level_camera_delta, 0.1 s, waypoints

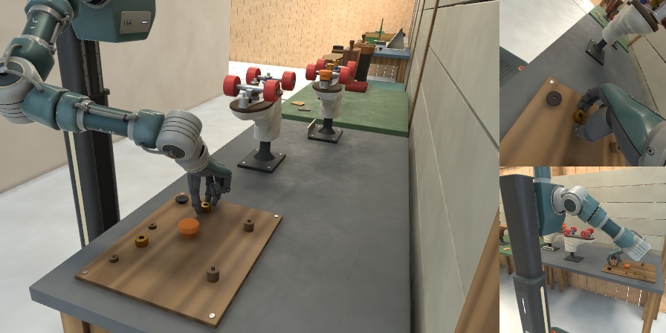R -81 419 748, 1 100 0, 45 0 89, 33, tips 15 23 124, 24 71 125, 6 71 125, -10 40 66, -22 39 60. Base. Camera 1199, 2 40 92, 100 -5 0

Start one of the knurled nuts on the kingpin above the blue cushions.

R500500500500500500497t500503500i500497500m500497500r500500500l500500500 B500499500
